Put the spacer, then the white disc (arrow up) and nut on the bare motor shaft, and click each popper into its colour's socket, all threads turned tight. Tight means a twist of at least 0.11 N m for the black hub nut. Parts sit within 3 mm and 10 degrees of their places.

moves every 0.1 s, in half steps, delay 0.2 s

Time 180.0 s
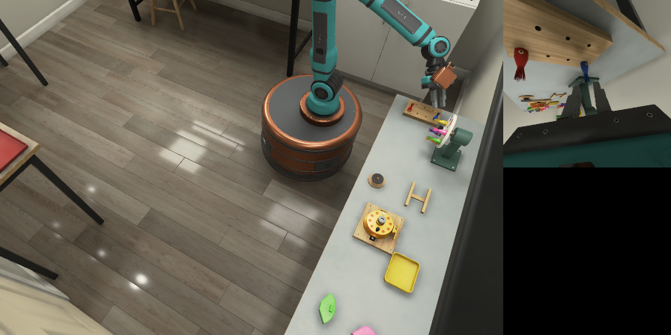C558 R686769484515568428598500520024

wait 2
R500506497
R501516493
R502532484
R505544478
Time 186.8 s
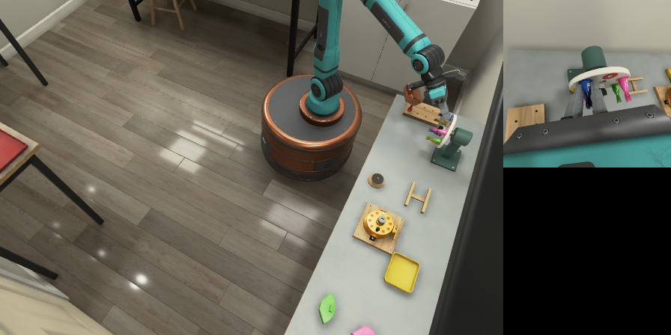C558 R676748453543568441455460420015

R509498495
R500498500495498496510
R499498502495498496509
hold
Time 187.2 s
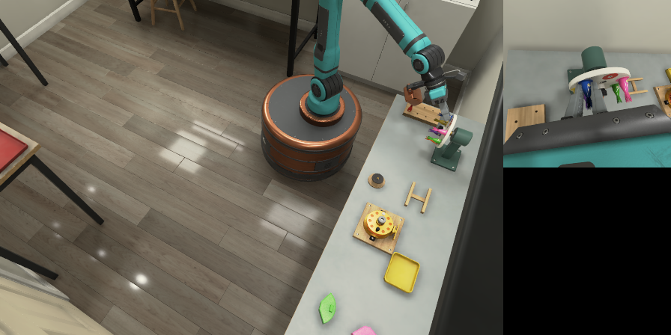C558 R676748453544568441454460421021

hold
hold
R496496502
hold
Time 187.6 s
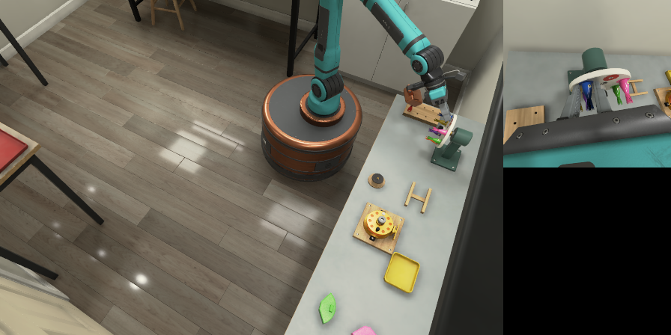C558 R677748452545567440455459421024

hold
hold
hold
hold
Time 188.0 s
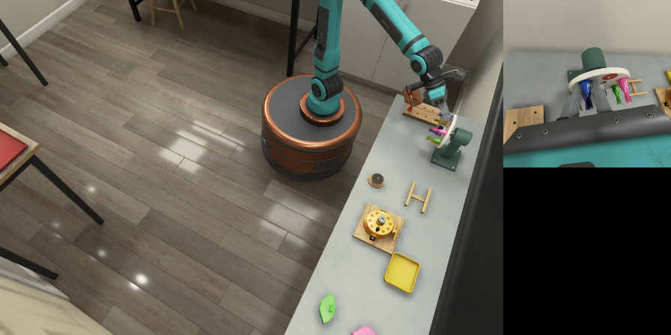C558 R676748452545566440455459421024

R495494506
R491490511
R483480522
R475472531499498502500
R465466544491492511500
R459466557486482524500
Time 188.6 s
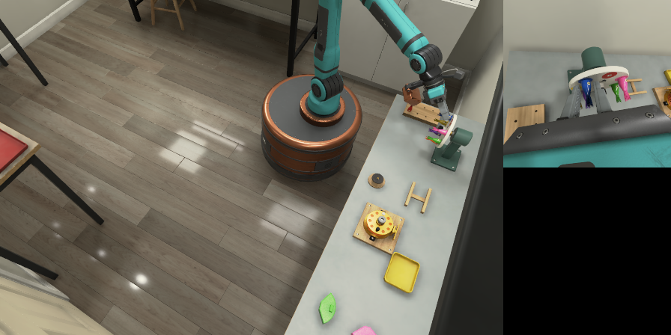C558 R674746455545566440455459421024

R458474572475466544500
R461486584467452561500
R465502592462438577500
R470518596459430587500
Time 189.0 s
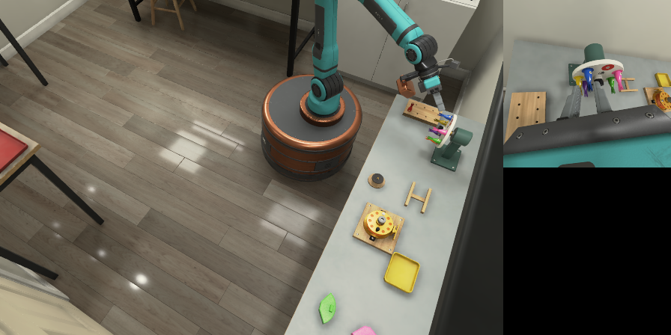C558 R669742463542567439470447421024

R475532595458424594500
R480542592458422597500
R486550588461420597500
R490556584461420597500
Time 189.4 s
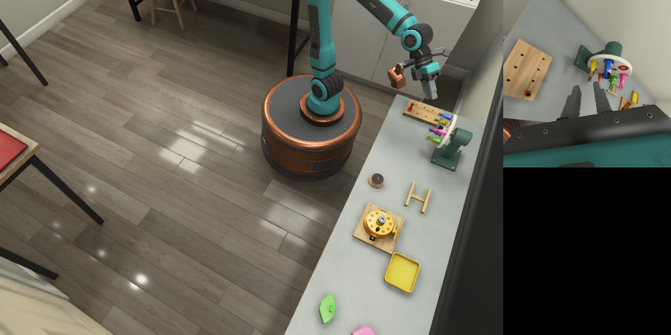C558 R665746479531572438536430438024

R492562578463420598500
R492566571464422597500
R495568557468428592500
R497568546472438583500
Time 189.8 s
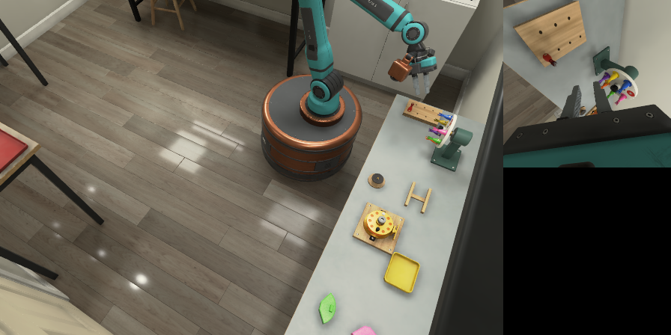C558 R663755492520572434587456477024

R499562530480452566500
R502554517487466548500
R501540506493480528500
R502528501
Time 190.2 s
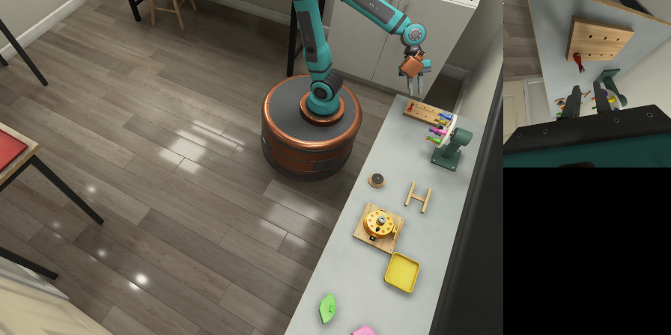C558 R663765498511570429599493509024

hold
hold
hold
hold
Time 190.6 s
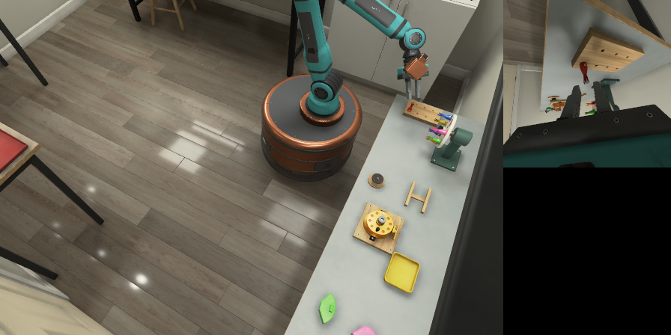C558 R664769498510569429599499514024

hold
hold
hold
R498498499
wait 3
R498506496
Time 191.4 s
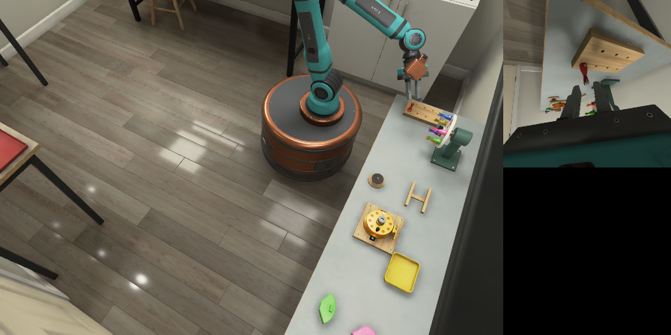C558 R664769497510569429599499513024

R499516492
R500532484500500503500
R499544479
R500548477
R499546479
